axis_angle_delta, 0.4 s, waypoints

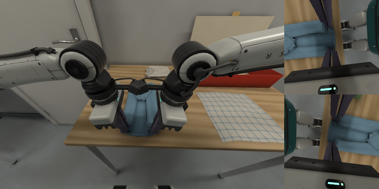R 322 -46 838, 0 18 -98, 100 -3 0, 3. L 325 63 838, 0 -16 -99, -100 2 0, 6. Base. Head 0 43. Camera 152 0 1168, 73 0 -68, 0 -100 0

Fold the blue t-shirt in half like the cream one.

right position: 0.4 -0.1 -0.3; rotation: -0.81 -0.48 -0.34 0.1; gripper: 0.0
left position: 0.3 0.0 -0.3; rotation: 0.76 -0.20 0.63 0.2; gripper: 0.7
base: 0.0 0.0 0.0
